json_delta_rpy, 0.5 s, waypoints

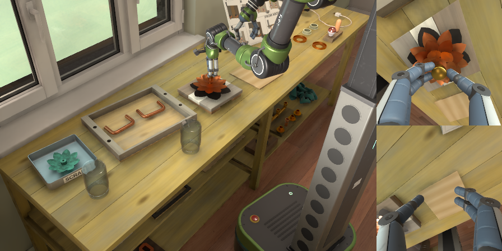R 675 -211 169, 0 0 -100, -31 -95 0, 59, tips 0 -39 145, 12 38 147, -12 37 147. L 568 109 131, 0 0 -100, 90 -44 0, 23, tips 0 22 145, 12 -17 146, -12 -18 147. Base. Camera -541 1098 1059, 60 -47 -64, -61 -79 1

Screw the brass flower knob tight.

{"right": {"position": {"x": -0.2, "y": 0.0, "z": 0.1}, "grip": 0.48, "thumb": {"thumb_x": 0.0, "thumb_y": -0.1, "thumb_z": -0.1}, "index": {"index_x": 0.0, "index_y": 0.7, "index_z": -0.1}, "middle": {"middle_x": 0.0, "middle_y": 0.4, "middle_z": 0.0}}, "left": {"position": {"x": 0.5, "y": -0.2, "z": -0.6}, "rotation": {"roll": 0.2, "pitch": 0.3, "yaw": -40.8}, "grip": 0.06, "thumb": {"thumb_x": 0.0, "thumb_y": -2.0, "thumb_z": -0.5}, "index": {"index_x": 0.0, "index_y": 3.9, "index_z": -0.5}, "middle": {"middle_x": 0.0, "middle_y": 5.7, "middle_z": -0.9}}}
